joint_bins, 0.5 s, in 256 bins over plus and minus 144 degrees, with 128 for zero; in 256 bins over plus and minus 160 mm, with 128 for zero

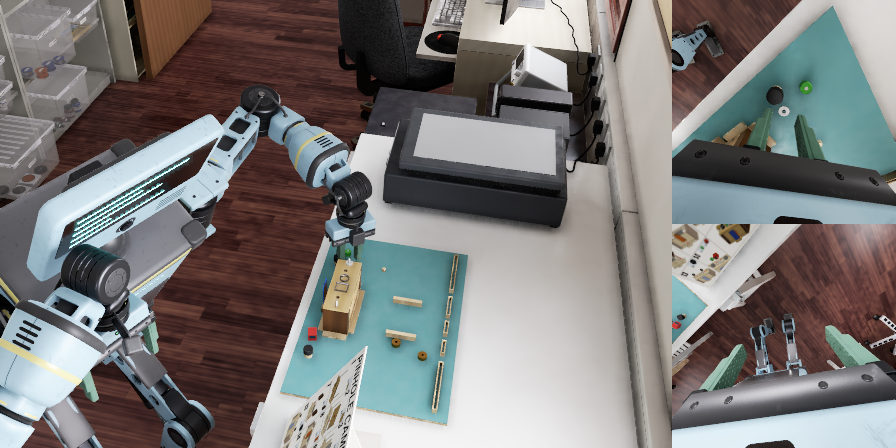R joints 140 31 -59 119 -55 115 -80, 340 -133 333, 0 0 -100, 0 -100 0, 110. L joints 103 113 -85 122 -90 74 -17, 281 550 43, 0 0 -100, 44 90 0, 32. Torso joints 302. Base. Camera 1047 -508 1257, -46 61 -65, 79 62 1

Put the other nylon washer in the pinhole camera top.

128 128 128 128 128 128 128 255 128 127 126 128 127 126 128 75 126 128 128 128
